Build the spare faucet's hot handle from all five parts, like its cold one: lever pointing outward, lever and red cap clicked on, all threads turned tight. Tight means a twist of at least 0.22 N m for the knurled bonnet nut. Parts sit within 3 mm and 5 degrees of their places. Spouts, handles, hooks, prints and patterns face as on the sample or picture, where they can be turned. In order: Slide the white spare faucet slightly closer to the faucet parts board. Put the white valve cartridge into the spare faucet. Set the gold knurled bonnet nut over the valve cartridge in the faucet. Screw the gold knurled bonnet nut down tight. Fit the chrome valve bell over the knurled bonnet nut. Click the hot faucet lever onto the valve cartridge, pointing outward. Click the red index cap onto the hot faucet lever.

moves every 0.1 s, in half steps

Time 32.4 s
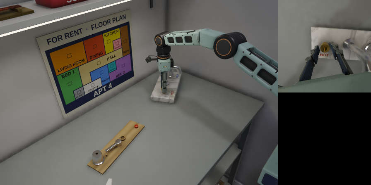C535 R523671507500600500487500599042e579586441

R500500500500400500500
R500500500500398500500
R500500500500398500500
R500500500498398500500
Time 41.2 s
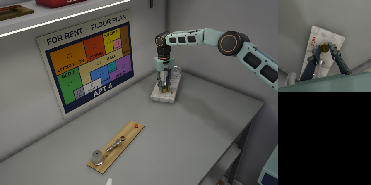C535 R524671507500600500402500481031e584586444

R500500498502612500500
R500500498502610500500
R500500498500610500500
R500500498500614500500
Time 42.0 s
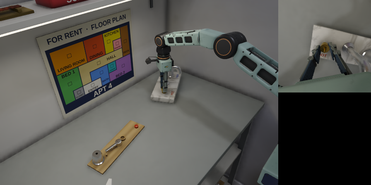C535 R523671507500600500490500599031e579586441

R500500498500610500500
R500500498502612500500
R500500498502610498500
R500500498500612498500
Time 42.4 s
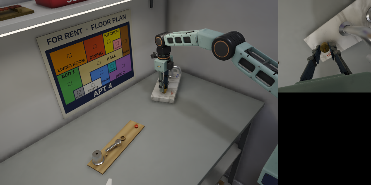C535 R523672507500600500566500575031e576585439

R500500500500610500500
R500500500502614500500
R500500500502612500500
R500500500500610500500
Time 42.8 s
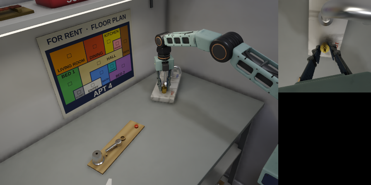C535 R524672508500600500600500500031e574586437

R500500500500610500500
R500500500502612500500
R500500500502614500500
R500500500502612500500
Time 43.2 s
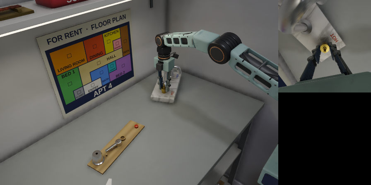C535 R524672507500600500568500426031e572586436

R500500500500604500500
R500500500500566500500
hold
hold
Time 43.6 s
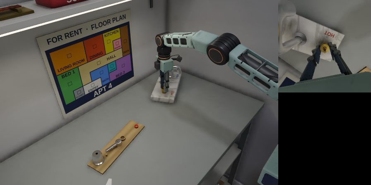C535 R524672507500600500534500406031e571586435

hold
R500498502500500500511
hold
R500500500
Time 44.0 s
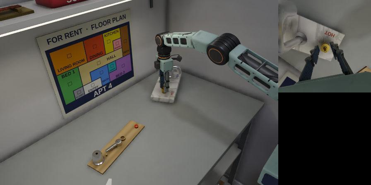C535 R524671508500600500534500406043e571587435

hold
R500502500500476500500
R500502500500434500500
R500500500500404500500
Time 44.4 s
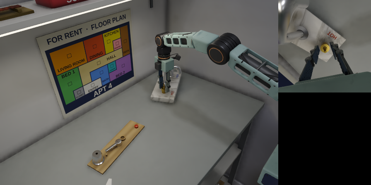C535 R524672507500600500562500422043e571586435

R498500500500396500500
R498500500500396500500
R498500500498394500500
R498498498498394500500
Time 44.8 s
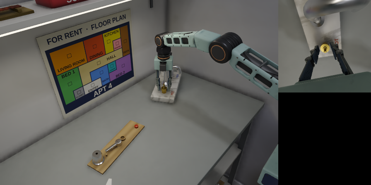C535 R523672507500600500598500480043e573586437

R498500498498394500500
R498500498500394500500
R500500500500392500500
R500500498498394500500
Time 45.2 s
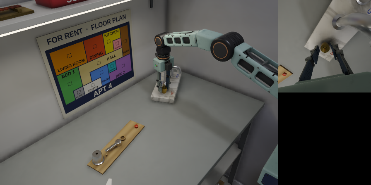C535 R523672507500600500577500564043e575586438

R500500498498394500500
R500500498500394500500
R500500498500394500500
R500500498498394500500
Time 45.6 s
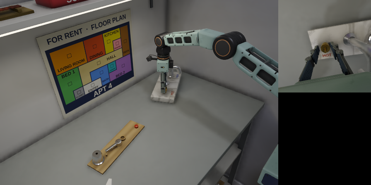C535 R523672507500600500519500598043e577585440

R502500500498392500500
R502500500500394500500
R502500498500394500500
R502500498500392500500
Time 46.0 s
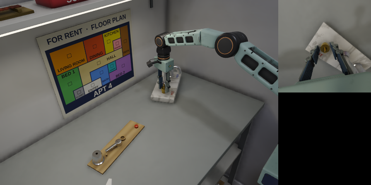C535 R524672507500600500435500576043e580585441

R502500500498394500500
R502500500498394500500
R500502500500394500500
R500500500500394500500
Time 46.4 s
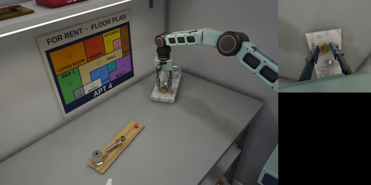C535 R524672507500600500401500517043e582586443

R500498502500394500500
R500500502498418500500
R500500500498460500500
hold
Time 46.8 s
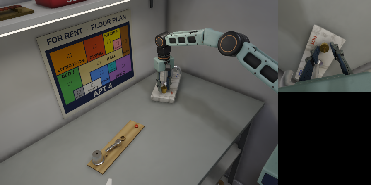C535 R524672507500600500408500460043e584587444

hold
R500500500500502500485
hold
hold
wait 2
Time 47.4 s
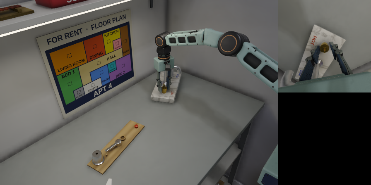C535 R524671507500600500408500461036e584587444

hold
hold
hold
R500500500500522500495
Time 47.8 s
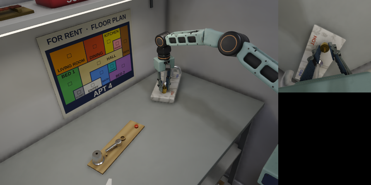C535 R524671507500600500407500462031e584587444

R500502498502566500500
R500502498502596500500
R500502498500606500500
R500502498500604500500
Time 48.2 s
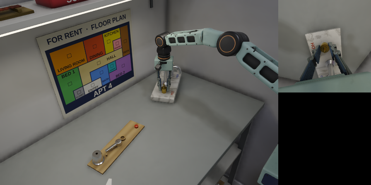C535 R524672507500600500405500530031e582586443

R500502498500606500500
R500502498500606500500
R500502498500608498500
R500502498500608498500
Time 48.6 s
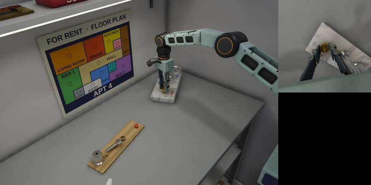C535 R523672507500600500447500585031e580585441

R500502498500606498500
R500502498500608500500
R500502498500608500500
R500502498500608498500
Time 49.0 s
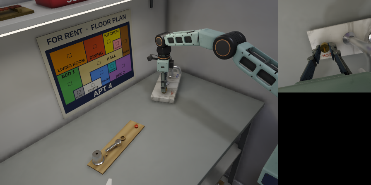C535 R523672507499600500533500595031e578585440

R500502498500608498500
R500502498502604498500
R500502498502606500500
R500500498500606500500
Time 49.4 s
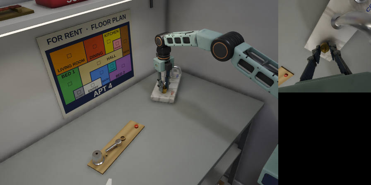C535 R523672508500600501590500544031e575586438

R500500498500608500500
R500500498500606500500
R500500498500604500500
R500500500500608500500
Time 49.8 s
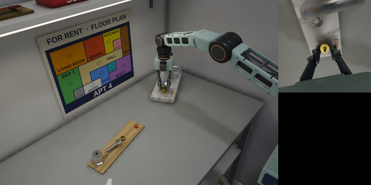C535 R524672508500600500597500476031e573586437

R500500500500608500500
R500500500502606498500
R500500500502606498500
R500500500500582500500
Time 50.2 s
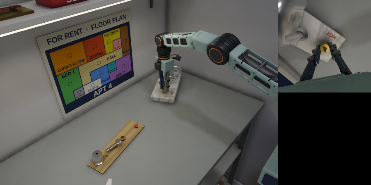C535 R524672507500600500543500410031e571587435

R500500500500542500500
hold
hold
R498500500500500500511
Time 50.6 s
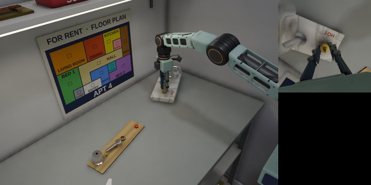C535 R524672507500600500534500406031e571587435

hold
hold
hold
R502500500500492500500
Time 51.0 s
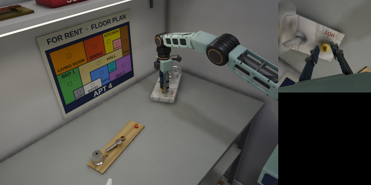C535 R524672507500600500534500406042e571587435

R500500500500460500500
R500500500500426500500
R500500502500410500500
R500500502498406500500
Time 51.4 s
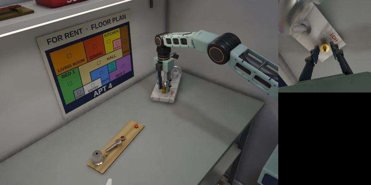C535 R524672507500600500578500438042e572586435

R498500500498404500500
R498502498498406500500
R498500498500406502500
R500500500500406502500
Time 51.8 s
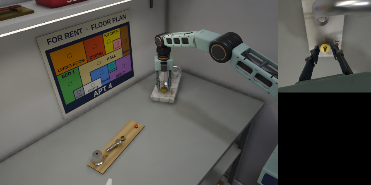C535 R523672507500600500600500503042e574586437

R500498500500404500500
R498500500498404498500
R500500498498404498500
R500502498500412500500
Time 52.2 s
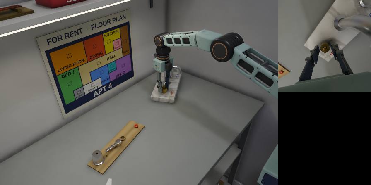C535 R523672507500600500574500567042e575587439

R500498498500444502500
hold
R500500502
R500502500500500500487
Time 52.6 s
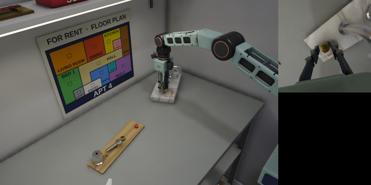C535 R523672507500600500562500579042e576585439

hold
hold
hold
R498498498500508500500
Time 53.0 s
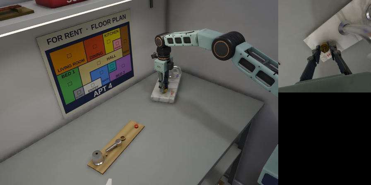C535 R524672507500600500562500578032e576585439

R498500498500540500500
R498500500500574500500
R498500500500590500500
R498500500500598500500
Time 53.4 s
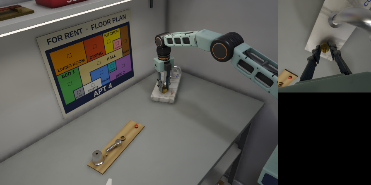C535 R524672507500600500594500535032e575586438

R498500500502598500500
R498502500502596500500
R498502500502596500500
R500502500500596500500
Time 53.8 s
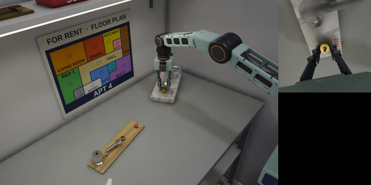C535 R524672507500600500597500474032e573586437

R500502502500596500500
R500502502502596500500
R500502502502596500500
R500504502502588500500
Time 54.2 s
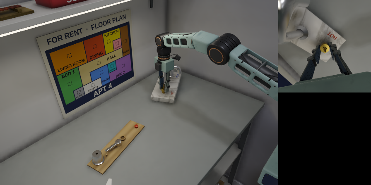C535 R524672507500600500549500413032e571587435

R500504502502556500500
R500502502500520500500
R500502502
hold
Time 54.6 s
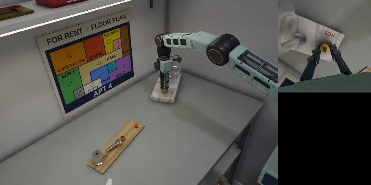C535 R524672507500600499534499406032e571587435

R500502502502502500490
R500504502502516500500
R500506502502528500500
R500508502500528500500
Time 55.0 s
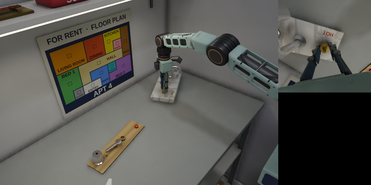C535 R524673507500600500521500402031e570587435

R500508502500520500500
R500508502500512500500
hold
hold
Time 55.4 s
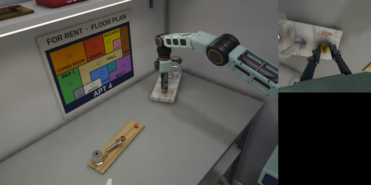C535 R524673507500600500515500401031e570587434

R500508502500518500500
R500506502500532500500
R500506502500524500500
hold
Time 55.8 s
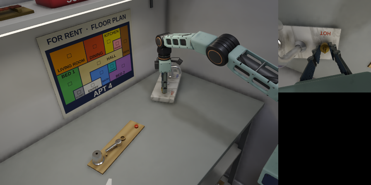C535 R524673507500600500502500400031e570587434

R500506502
hold
R500506502500504498500
R500502502
R500498502500504500515
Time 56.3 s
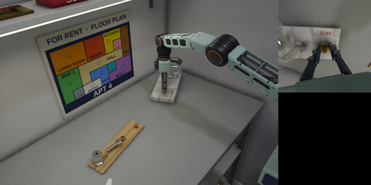C535 R524673507500600500501500400031e570588434

hold
hold
hold
hold
hold
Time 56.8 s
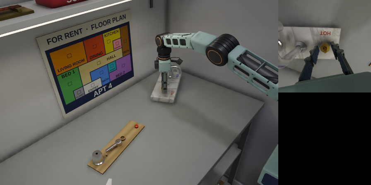C535 R524672507500600500500500400046e570587434

R500482500
R500464500
R500448500
R496444499500496500507
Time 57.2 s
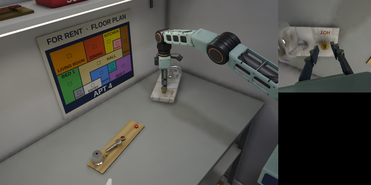C535 R524666507500600500500500400046e571585434

R470442489502476502500
R443442474503454504500
R425448456505440505500
R420458447505436507500
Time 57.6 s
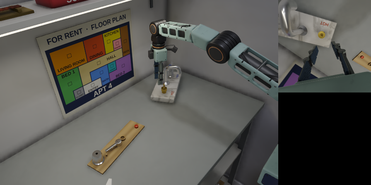C535 R513653502497600502529503404053e569582431

R419468435503436506500
R418478429503434504500
R422486425505436503500
R425488422505438503500
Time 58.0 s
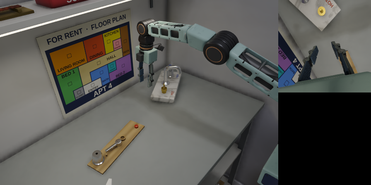C535 R496648487493600503570507429053e564580423

R428492417504438501500
R428500415504434501500
R428504413504434501500
R432506415505436503500
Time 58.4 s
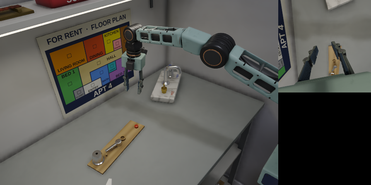C535 R481647469490599503595510470053e558579415

R434508412505436503500
R435510410507436503500
R437514410509436503500
R441516409507436503500
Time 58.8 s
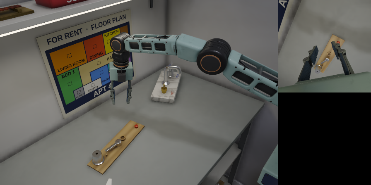C535 R466649450487599503598512519053e553580407

R443518409507436503500
R445520408509436505500
R447522408511436504500
R450526403511436504500
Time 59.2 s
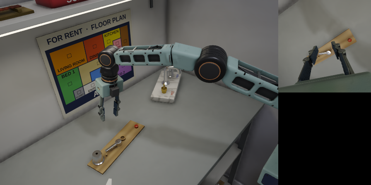C535 R455654430484599503577511562053e549582398

R454530403511436502500
R459532404511436502500
R464534403511436502500
R475538407511440502500
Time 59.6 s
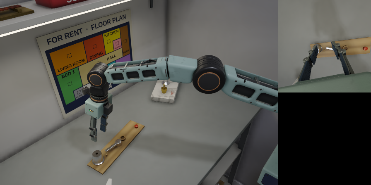C535 R446661409481598503540505592053e545586389

R486534423509452503500
R497526450506466501500
R501514473504482501500
hold
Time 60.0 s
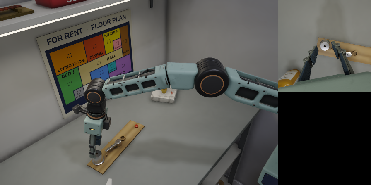C535 R444667397479598503513500599053e545584384

hold
hold
hold
hold
R500514500
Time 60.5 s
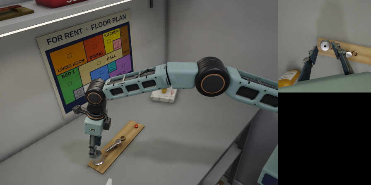C535 R444666397479598503514500599053e545583384

R502530498
R502542498
R500540500
R500532500
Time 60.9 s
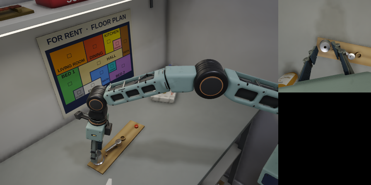C535 R444674396479598503514500599053e544586384

R500520500
hold
R500504500
hold
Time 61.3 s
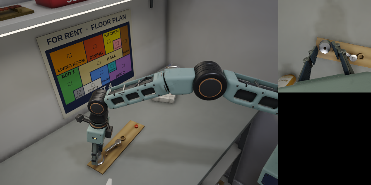C535 R444677396479598503514500599053e543587384

R500500500500500500460
R500498500500500500460
R500500500500500500460
R500500500498500500460
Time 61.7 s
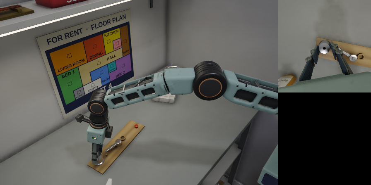C535 R444676396479598503514500599041e543587384

R500500500500500500490
R500500500500500500490
R500500500500500500490
hold
